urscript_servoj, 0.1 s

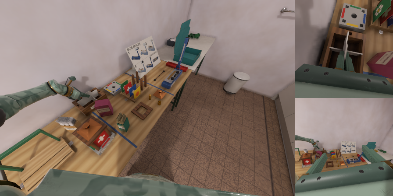R joints 32 54 67 143 -99 113 -38, 238 -317 599, 79 61 -7, 58 -70 41, 110. L joints 64 59 -83 51 -70 47 -70, 572 500 93, 51 -28 -82, -49 -87 -1, 3. Torso joints 395. Base. Head 6 49. Camera 125 8 629, 66 6 -75, 10 -100 0
servoj([0.5650, 0.9489, 1.1730, 2.4937, -1.7328, 1.9709, -0.6670]) # right
rq_move(0) # right
servoj([1.1181, 1.0225, -1.4468, 0.8976, -1.2263, 0.8242, -1.2287]) # left
rq_move(247) # left
set_torso([0.395])
set_base([0.000, 0.000, 0.0000])
set_head([0.0988, 0.8514])

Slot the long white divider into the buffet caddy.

servoj([1.1048, 1.0134, -1.4406, 0.8831, -1.2164, 0.8182, -1.2415]) # left
rq_move(255) # left
set_base([0.000, 0.000, 0.0004])
